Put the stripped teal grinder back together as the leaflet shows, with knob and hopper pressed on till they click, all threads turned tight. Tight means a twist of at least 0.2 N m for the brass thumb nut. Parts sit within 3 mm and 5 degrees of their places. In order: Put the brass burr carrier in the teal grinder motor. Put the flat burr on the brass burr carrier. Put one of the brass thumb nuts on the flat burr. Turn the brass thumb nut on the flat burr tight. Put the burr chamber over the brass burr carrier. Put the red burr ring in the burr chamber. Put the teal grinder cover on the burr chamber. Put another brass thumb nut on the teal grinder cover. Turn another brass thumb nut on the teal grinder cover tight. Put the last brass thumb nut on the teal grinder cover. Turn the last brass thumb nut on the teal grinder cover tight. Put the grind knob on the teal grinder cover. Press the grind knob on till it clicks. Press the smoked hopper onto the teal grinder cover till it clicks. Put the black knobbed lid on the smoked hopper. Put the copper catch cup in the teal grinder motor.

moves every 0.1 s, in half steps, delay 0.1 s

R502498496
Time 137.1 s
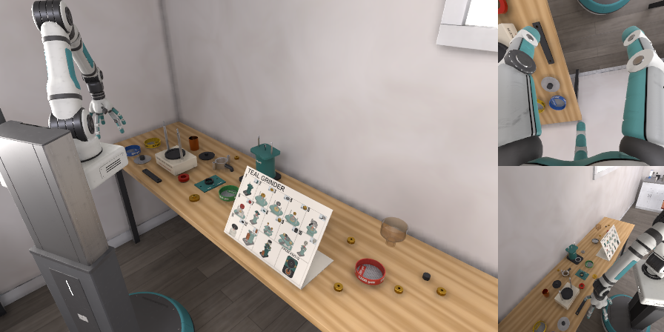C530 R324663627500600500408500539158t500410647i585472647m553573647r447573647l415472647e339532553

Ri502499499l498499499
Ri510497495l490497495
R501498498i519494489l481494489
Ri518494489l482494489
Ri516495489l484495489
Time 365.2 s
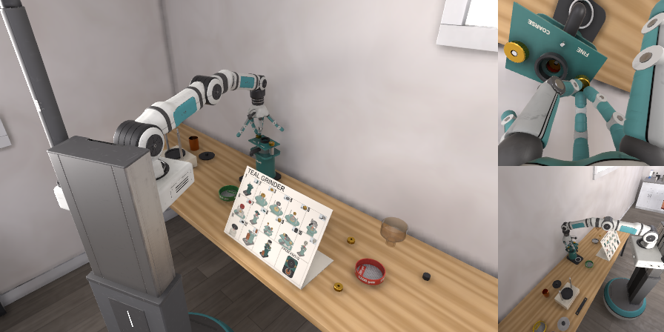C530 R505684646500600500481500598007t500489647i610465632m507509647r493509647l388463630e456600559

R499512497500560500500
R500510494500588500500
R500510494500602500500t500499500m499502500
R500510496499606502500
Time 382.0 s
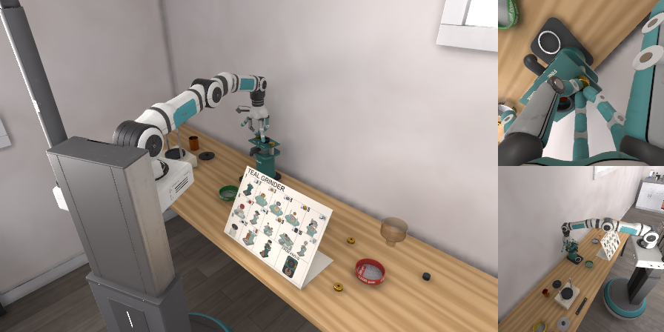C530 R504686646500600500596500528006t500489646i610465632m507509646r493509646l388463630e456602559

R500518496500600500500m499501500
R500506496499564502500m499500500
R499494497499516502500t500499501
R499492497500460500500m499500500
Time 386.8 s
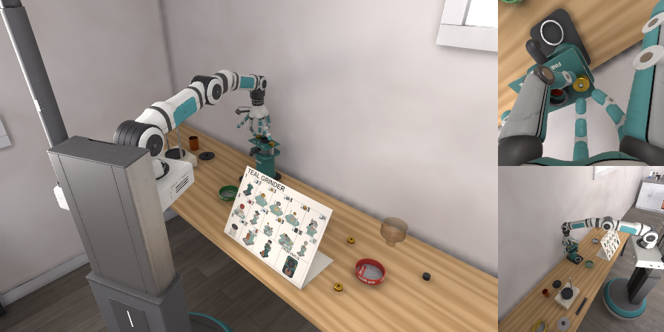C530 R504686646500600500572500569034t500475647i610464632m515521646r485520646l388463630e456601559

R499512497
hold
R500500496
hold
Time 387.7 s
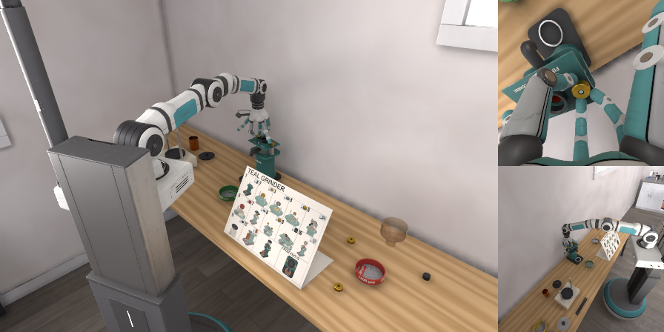C530 R504689646500600500572500569027t500479647i610464632m513518647r487518646l389464631e456603559

Rt500509495i501499499m495493496r505493496l499500499
Rt500522486i499500501m488484488r511484489l502501502
Rt500531477i496501504m483476480r517477481l505501504
Rt500530477i493502506r516478481l507502505
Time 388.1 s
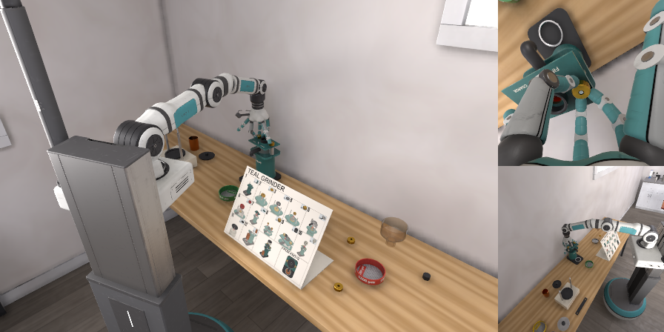C530 R504689646500600500572500569020t500482645i609464633m510515645r490515645l392465633e456603559

Rt500530477i493502506m484476481r516477481l507502505
R499494497500510500500i494502504l506502505
R499494497500528500500i496502503l506502504
R500496496500540500500i496501503l506502504
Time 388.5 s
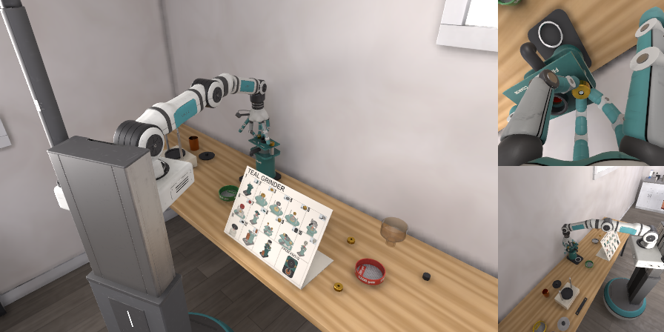C530 R504689646500600500576500565020t500483645i601467639m511515645r490515645l398467638e456603559

R499494497502544501500i495502503l503501502
R499494497502544501500i497501502m481478481r513476482l504501502
R499496497500544500500
R498496499500546500500i498501501m479479480r511475482
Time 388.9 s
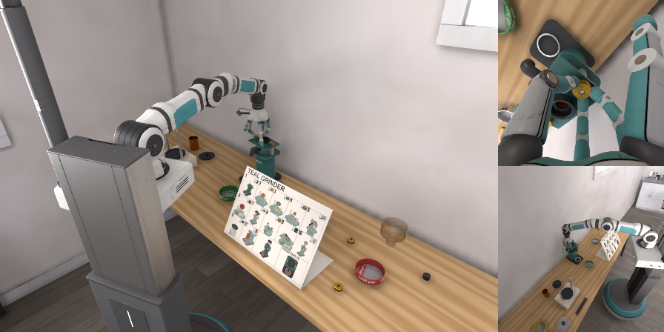C530 R504689646499600500593501538020t500483645i597468642m513513645r493516645l404469642e456602559

R498494499500546500500t500530478m478479480r510475482l503501502
R498494499500536500500
Ri498501501l503501501
Rt501530478i497501501m478480480r509474482l501500500
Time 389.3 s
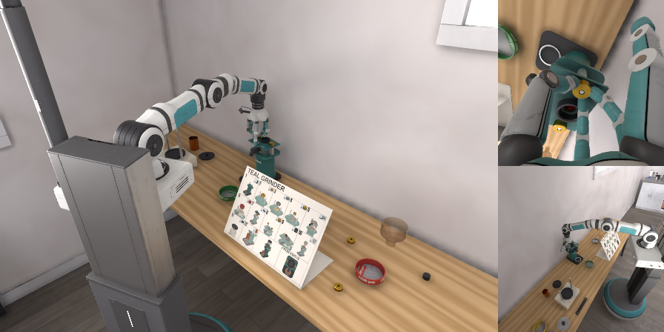C530 R504689646499600499599501511020t500483645i595470643m514513645r493516645l408470644e456603559

hold
Rt501530478i497501501m477480480l502501501
Rt501530478i497501501
hold
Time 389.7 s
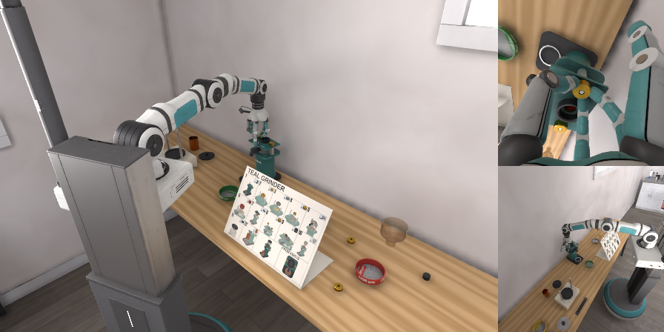C530 R504689646499600499599501511020t500483645i591471644m513513645r493516645l409470645e456603559

hold
R499496497501490498500t501530478r508473482
R499496497503476499500t501527481m482480483r511477484
R499496497502478501500t500513493m490491494r504489494
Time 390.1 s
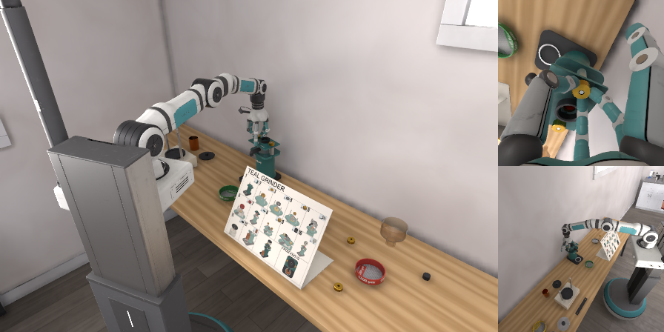C530 R504689646500600500599500517019t500483645i589471645m512514645r491515645l411471645e456603559

Rt500499500m501499500r502501500
R499496497500498500500m502499500
Rm502500499r502501499
Rt500500499m501500499r501501499
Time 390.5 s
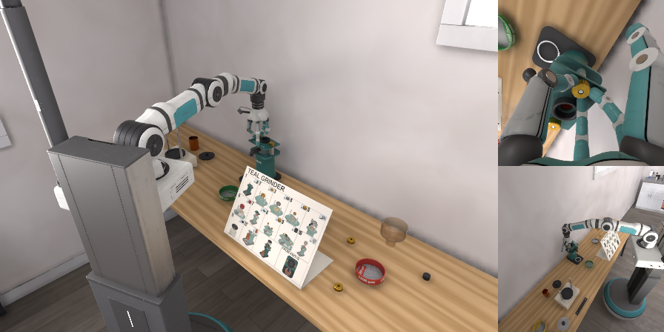C530 R504689646500600500597500524024t500480646i589471645m513516646r491518646l411471645e456602559

Rt500499499m502501499r500501499
Rt500495499i504498498m504505500r497505499l496499498
Rt500493500i512496493m503505500r494505500l487496492
Rt500495501i513496492m502505501r494504501l484495490
Ri513496492m500503501
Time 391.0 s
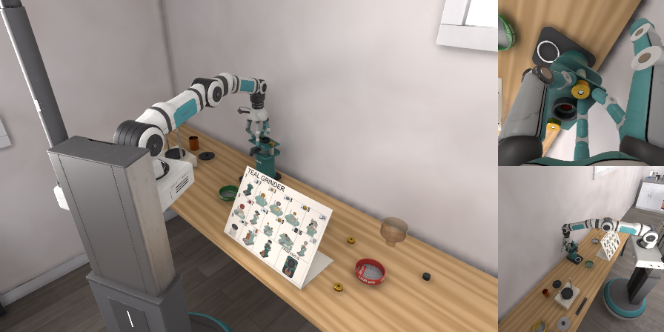C530 R504689646500600500597500524035t500474645i596469641m516520645r487522645l403469641e456602559

R500498496500480500500t500499501i510497493r498500501l490497492
R500498496500450500500t500499501i511496492r498500501l491497492
R500498496500434500500t500502501m498499501r500498501
R500498496500432500500t500506498i503499497m497496498r503496498l497499498
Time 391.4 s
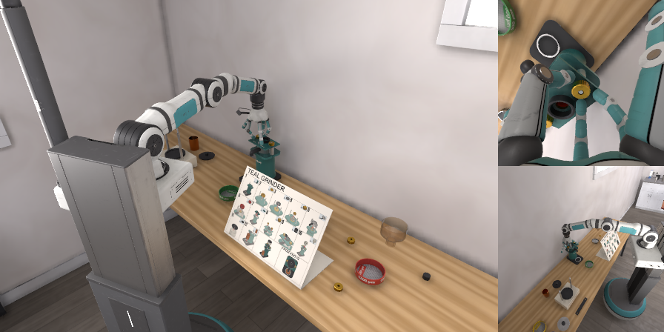C530 R504689646500600500585500552038t500473647i611464630m516522647r484522647l389464630e456602559

R500498496500452500500t500501500i501499499m499500500r500499500l498499499
R500496496500480500500t500499500m500500501r500500501
Rt500499501m500501501r500500501
R499498497
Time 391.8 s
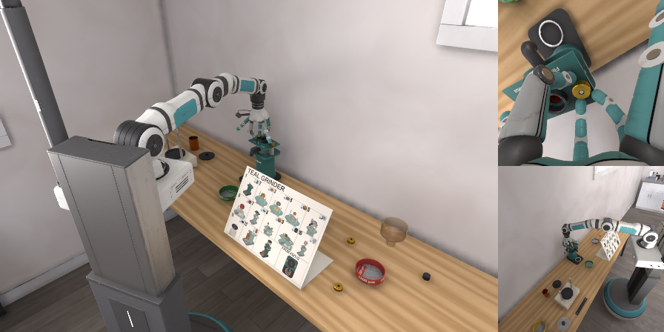C530 R504689646500600500572500569035t500474646i613463629m515521647r485521647l387463629e456602559

R499498497500500500500t500504500m498497499r502497499
Rt500505500m497495500r503496500
Rt500505500r503496500
Rt500505500m497496500r503496500
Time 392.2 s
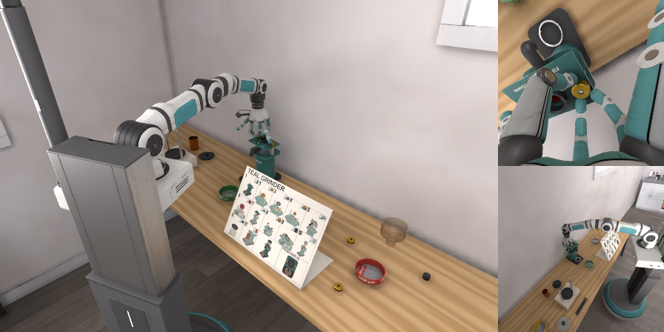C530 R504689646500600500572500569028t500479647i612463629m513518647r487518647l387463629e456603559

Rt500505498i500501500m497496498r503496498
Rt500516491i498501502m491488492r509488492l503501502
Rt500526481i495502504m486480484r514480484l505502505
Rt500527480i494502505m485479483r515479483l506502505
R500498496t500528479i494502505m485478482r515478483l506502505
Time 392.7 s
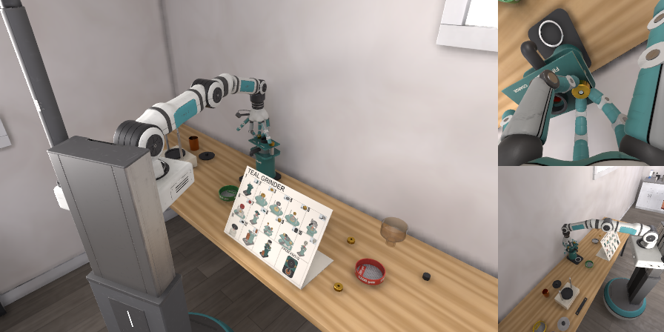C530 R504689646500600500572501569020t500482646i610464631m511515646r489515646l390464632e456603559

R500500496t500529478i494502505m484477481r516477481l506502505
R500500496500514500500i494502505l506502505
R500500496500532500500i494502504l506502504
R499500497500540500500i494502504
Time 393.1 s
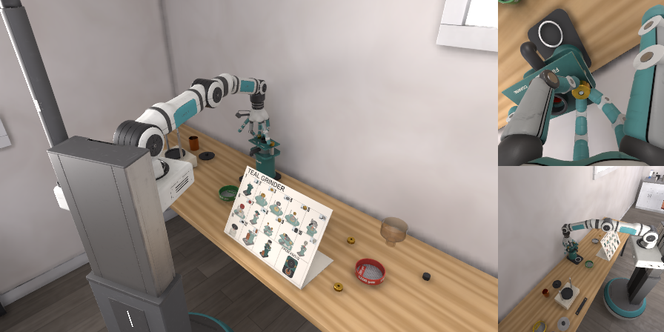C530 R504689646500600500577500564020t500483645i602467638m511515646r491516645l397467638e456603559

R499500497500544500500
R499500497500546500500i495502503m480479481r511475483l505502503
R498500499500546500500m477480481r508474483l506502503
R497500501500546500500i496501502m475482480l506502503
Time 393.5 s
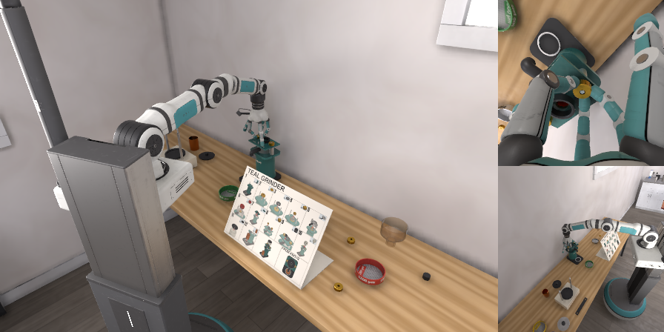C530 R505689646500600500592500540020t500483645i597469641m516512645r495517644l402468641e456603559

R497500501500544500500i497501502m473483480r506474483l504501502
R500498496500532500500t501529478i497501501m476484482r509472481l504501502
hold
Rt501529478m476486483r507470481
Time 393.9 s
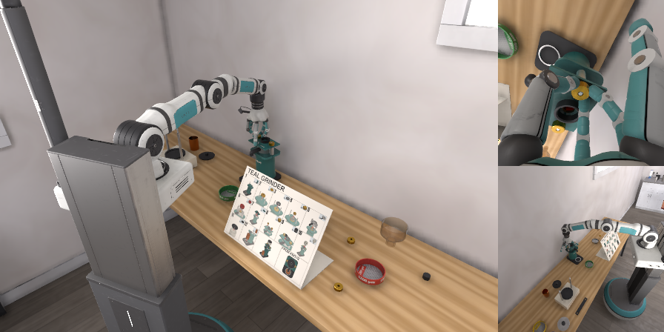C530 R504689646500600499599500512019t500483645i593470644m514510644r494518645l408470644e456604560

Rt501529478i498501501m475487483
Rt501529478
Rt502529478m474487482r506469480
R500498494502490501500t502529478m474488483
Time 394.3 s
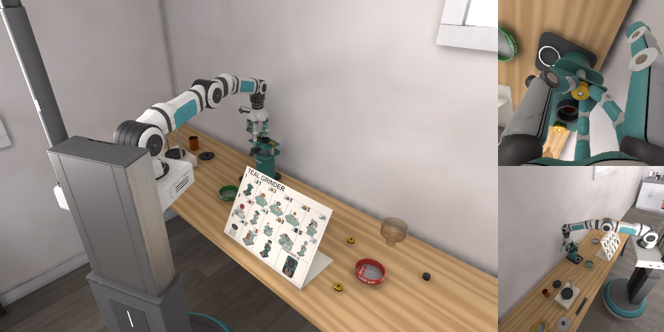C530 R504689646500600500599500511019t500483645i590471645m514510645r494518645l410471645e456604560

R500494494502476501500t502526481m478486484r509472481
R500494494500478500500t501513492m491493494r505487493
Rt500499500m501499500r502500500
Rm501500500r502501500
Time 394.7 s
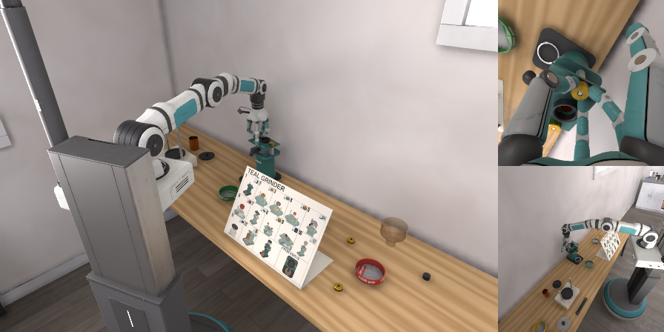C530 R504689647500600500597500524020t500482645i589471645m514511645r492518646l410471645e456603559

Rm501500500r501501500
Rt500500499m500500499r500500499
Rt500499499m500501499r499501499
Rt500495499i505498498m502505499r495504499l496499498
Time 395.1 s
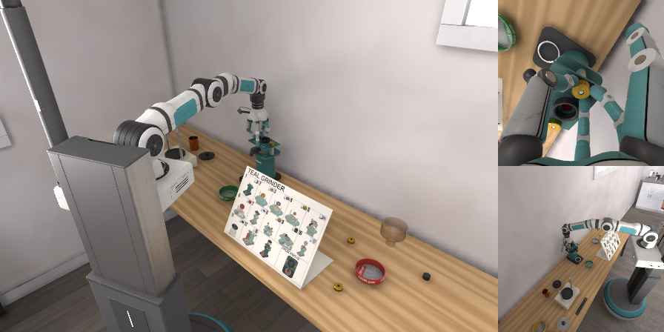C530 R504689646500600500597500524025t500480645i589471645m517512646r493520646l410471645e456602559

Rt500492500i513496492m501509500r493503500l487496493
Rt500494501i513496492m500509501r493502501l485495491
R500498496500498500500t500497502i513496491l485495489
R500498496500478500500i512496491m499502501
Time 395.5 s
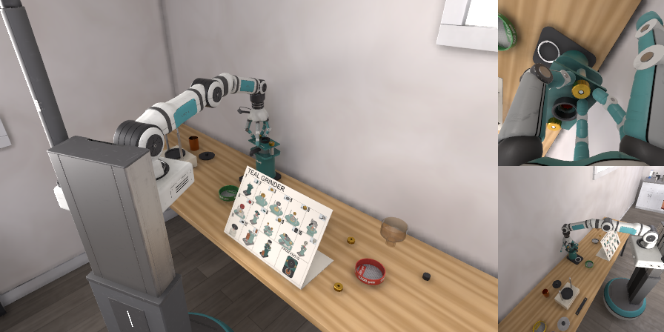C530 R504689646500600500597500524038t500473646i603467637m517521646r486522646l396466637e456603559

R500498496500452500500t500499501i510496492m500502501r497500501l491497492
R499498497500436500500t500502500m498499501r500498501l494498495
R499498497500432500500t500506498i501499499m497497499r502496499l498499498
R500498496502450501500t500501500i500500499m499500500r500499500l499500499
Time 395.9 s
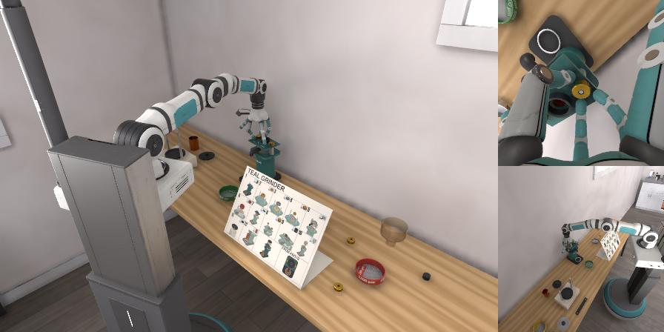C530 R504689646500600500582500557037t500474646i613463629m516522647r484522647l387463629e456603559

R500496496502478501500t500501499m499498499r501498499
Rt500511495i498501502m494491496r506491496l503501503
Rt500501501i502500499m500499501r500500501l499500500
Rt500500502m499498501r501499501
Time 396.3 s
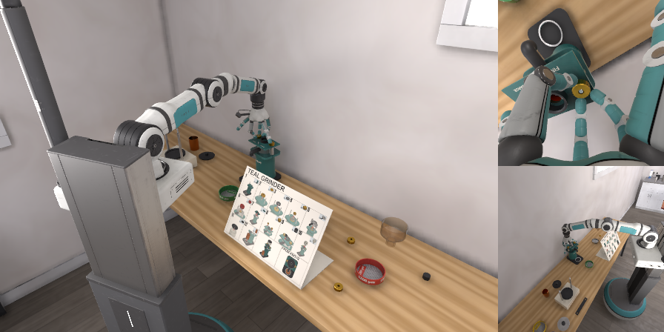C530 R504689646499600500572500570024t500480644i612464630m512517645r488516645l388464630e456602559

Rt500502499i499500500m498498499r502498499l501500500
Rt500519489i497501503m489485491r511485491l503501502
Rt500529479i494502505m484478482r516477482l505501504
Rt500528480i494502505m484478482r516478482l505501504
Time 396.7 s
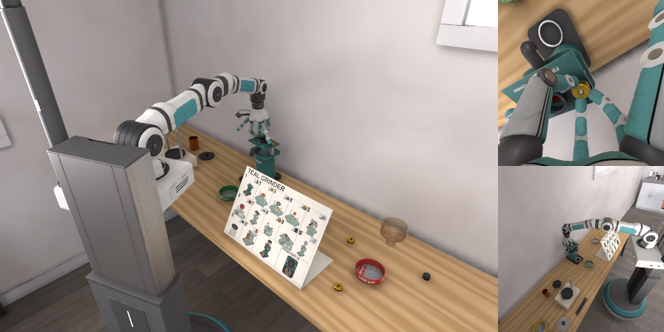C530 R504689646499600500572500569020t500482644i610464632m511515644r489515644l394466635e456602559

Ri494502505r515479483l504501503
R500498496i494502505l503501502
R500500496i494502504
R500502496500514500500i494502504l501501501
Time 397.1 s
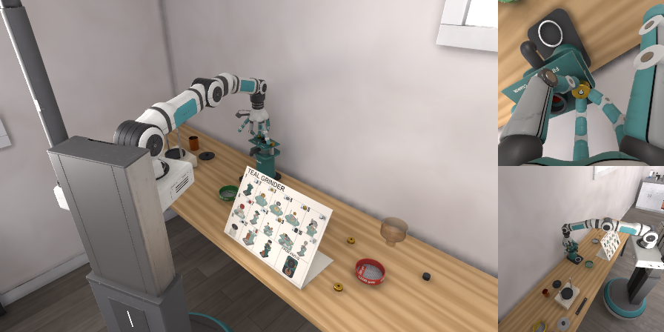C530 R504689646500600500572500569020t500483644i602467638m510515644r490515644l401467640e456602559

R500502496500530500500i494502504
R499500497500540500500i493502504r514478483
R499500497500544500500
R499500497500546500500
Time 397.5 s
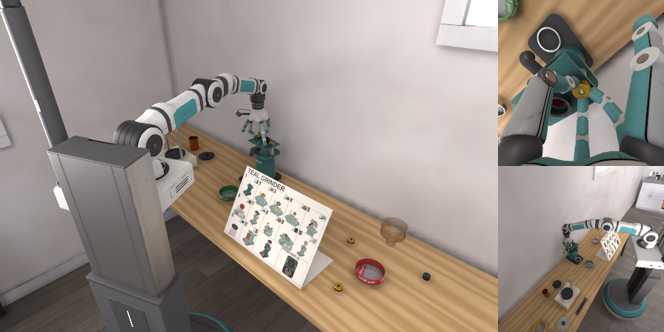C530 R505689646500600500588500548020t500482644i595469643m514512644r494516644l401467640e456603559

R498500499500546500500i496501502m479482482r508476484
R498500499500546500500
R497500501500546500500i496501502m475484482r504475485
R497500501502534501500
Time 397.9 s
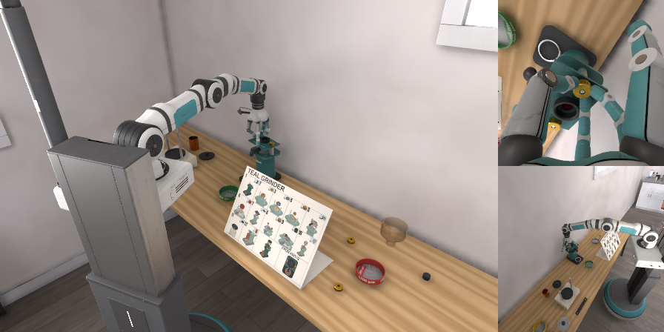C530 R504689646500600500599500517019t500483644i591470644m514510643r495518644l401467640e456604559

R500500494500516500500t501527480m478486484r505472483
Rt501527481m480488486
Rt501527480r505471482
hold
R499498491500490500500t501527480m479488485r504470482
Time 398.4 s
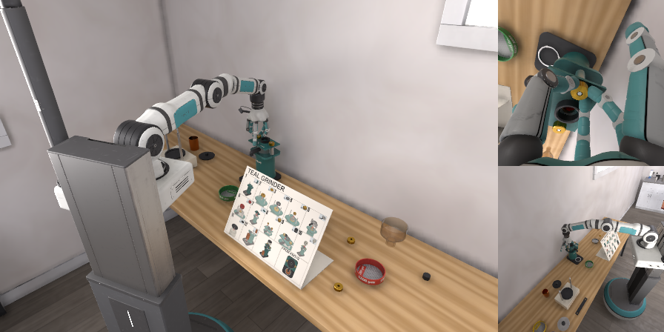C530 R504689647500600500599500511019t500483644i589471645m513510643r495518644l401467640e456603560

R499496491500476500500t501525483m482487487r506473483
R501494492500478500500t501512493m492494495r504488494
Rt500500499m501499500r501500500
R499496491499498502500t500499500m501500500r501501500
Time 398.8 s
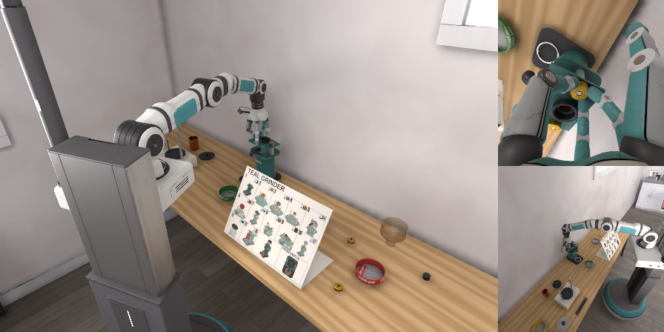C530 R504689647500600500597500523019t500482644i589471645m512511644r493517644l401467640e456602559

hold
R500498494t500500499m499500499r500500499
Rt500499499m499501498r499501499
Rt500498499m500502498r498502499
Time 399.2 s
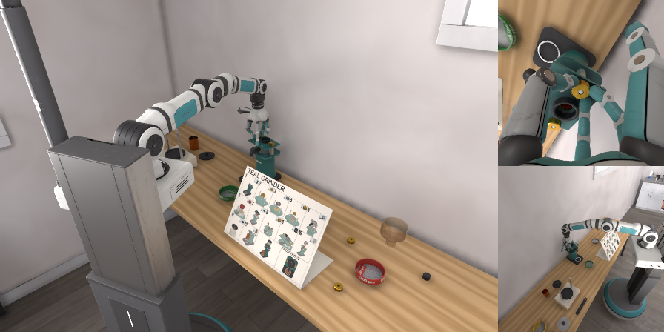C530 R504689646500600500597500524024t500480644i589471645m515512645r494520645l401467640e456603559

Rt500498500r498502500
hold
Rt500501500
R499498497501482498500
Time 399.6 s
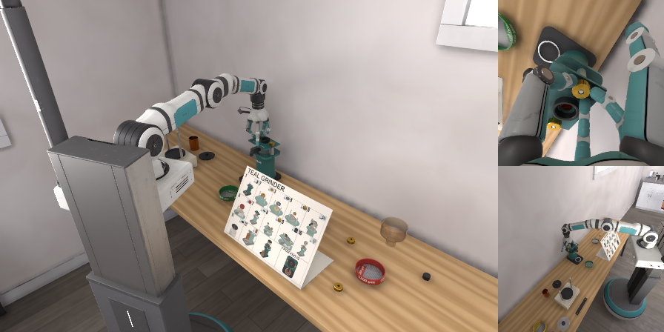C530 R504689646499600500597501524028t500478644i589471645m516514643r492521644l401467640e456603559

R499498497501460498500t500501500m500500501
R499484497502464501500
R500470496
R505460489500502500500i502500499l499500499
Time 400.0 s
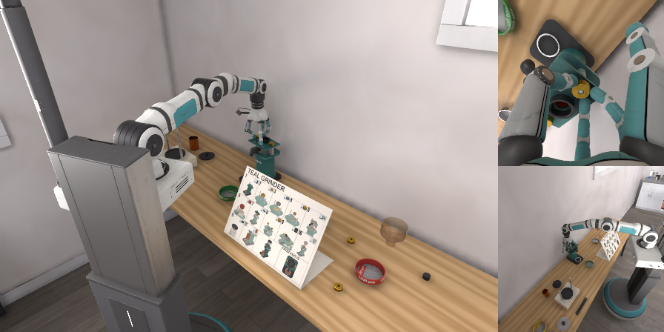C530 R504687646500600500590500543028t500479644i589471645m516514644r492522644l401467640e456600559

R509460482500510500500t500495503i521493486m499506503r493500503l489497491
R523464466500518500500t500497502i523493484m498505502r493498502l487496489
R536472450500524500500t500496502i515495490m500506502r494500502l492497493
R545480432500530500500t500499501i508498493m500503501r498500501l495498496
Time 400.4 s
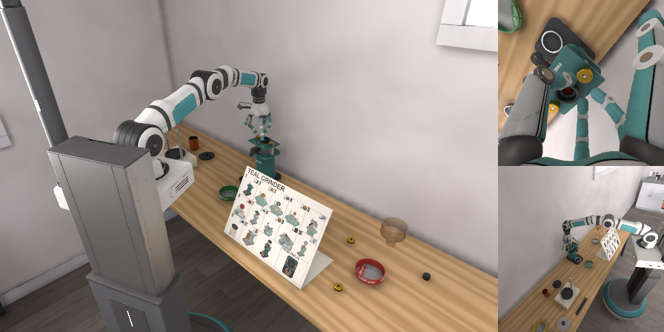C530 R508680641500600500594500535032t500476646i608465633m514519646r486520646l394466635e457590555

R550490419500534500500l496499497
R553498414500534500500
R553506414500534500500l496499496
R552510415499534502500l496499496
